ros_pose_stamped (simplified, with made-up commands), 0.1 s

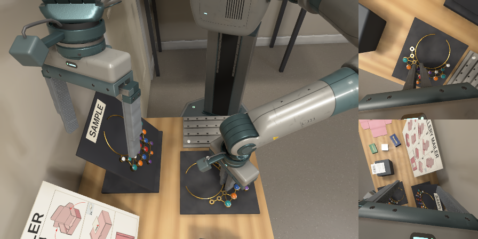R 809 -30 352, 25 0 -97, 0 -100 0, 128. L 668 199 33, 0 0 -100, -55 -84 0, 12. Base. Camera 961 211 697, -55 -28 -79, -40 91 -5
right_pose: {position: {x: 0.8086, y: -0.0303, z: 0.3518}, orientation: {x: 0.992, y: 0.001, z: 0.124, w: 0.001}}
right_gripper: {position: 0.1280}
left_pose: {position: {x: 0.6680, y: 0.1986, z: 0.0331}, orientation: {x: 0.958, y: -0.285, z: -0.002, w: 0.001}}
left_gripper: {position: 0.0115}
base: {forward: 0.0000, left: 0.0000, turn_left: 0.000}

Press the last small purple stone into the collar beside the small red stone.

right_pose: {position: {x: 0.8086, y: -0.0302, z: 0.3519}, orientation: {x: 0.992, y: 0.001, z: 0.124, w: 0.001}}
left_pose: {position: {x: 0.6677, y: 0.1989, z: 0.0264}, orientation: {x: 0.958, y: -0.286, z: -0.001, w: 0.000}}
left_gripper: {position: 0.0004}
base: {forward: -0.0001, left: -0.0002, turn_left: 0.000}
